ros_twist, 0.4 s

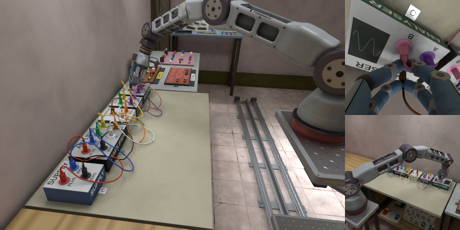R 962 -392 95, 34 20 -92, -49 87 0, 0, tips 19 -3 145, 18 6 146, -18 8 147, -18 -7 147. Base. Camera 659 655 514, 9 -86 -49, -99 -11 2

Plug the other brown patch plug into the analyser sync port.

twist: {linear: {x: 0.003, y: 0.003, z: -0.023}, angular: {x: 0.00, y: 0.00, z: 0.00}}
gripper: {position: 0.000}
thumb: {thumb_x: 0.000, thumb_y: 0.000, thumb_z: 0.000}
index: {index_x: 0.000, index_y: 0.000, index_z: 0.000}
middle: {middle_x: 0.000, middle_y: 0.000, middle_z: 0.000}
ring: {ring_x: 0.000, ring_y: 0.000, ring_z: 0.000}
cmd_vel: {linear: {x: 0.000, y: 0.000}, angular: {z: 0.000}}
